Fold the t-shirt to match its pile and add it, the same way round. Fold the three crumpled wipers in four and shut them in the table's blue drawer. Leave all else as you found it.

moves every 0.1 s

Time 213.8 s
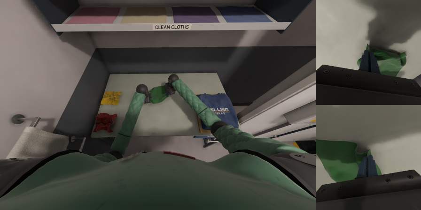C558 R524710407483599499549508413003e602661301 L481705387515597519491482598003e434681260 E500558

R505473488506506504500e510506484 L500480496504498500500
R504472488506507503500e508506483 L500478496504499500500e503500500
R503472487506507502500 L500476496505501501500e501500500
R503470484507507503500 L500473495506501501500
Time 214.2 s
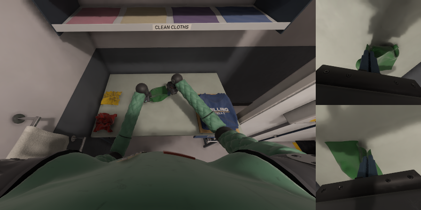C558 R527698403479597510540518410003e607663293 L481697387514596525489476597003e434682259 E500558

R503467482507508503500 L500471493506501501500
R503464480507509503500 L500467492506502501500
R504461479507509502500 L500464491506502501500
R503462477507509502500e506505482 L500463491506502500500e498499503
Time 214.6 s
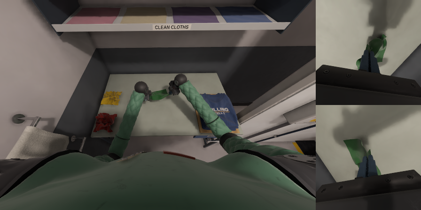C558 R528684395477595522528529408003e613665284 L482684384513593533492468594003e431682258 E500558

R503462478507509502500e503505483 L500464491506502500500e500500503
R503464478507508502500e503504484 L500465491506502501500e499499504
R504464479507508501500e503503487 L500465491506502501500
R503467481507508501500 L500467492506502500500
